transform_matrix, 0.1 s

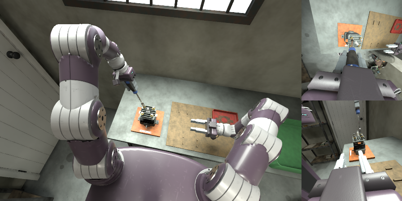R 374 -152 979, 0 100 -8, 100 0 1, 40. L 447 206 1131, -3 -31 -95, -8 -95 31, 31. Base. Camera 12 14 1718, 54 11 -84, 21 -98 0
right matrix: -0.005 1.000 0.000 0.374 0.079 0.001 0.997 -0.152 0.997 0.005 -0.079 0.979; gripper: 0.040
left matrix: 0.997 -0.077 -0.030 0.447 -0.082 -0.947 -0.311 0.206 -0.004 0.313 -0.950 1.131; gripper: 0.031
base: 0.000 0.000 0.000

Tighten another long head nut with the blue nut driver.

right matrix: -0.006 1.000 0.000 0.373 0.079 0.001 0.997 -0.152 0.997 0.005 -0.079 0.979
left matrix: 0.997 -0.077 -0.030 0.446 -0.082 -0.947 -0.311 0.203 -0.004 0.313 -0.950 1.130; gripper: 0.000
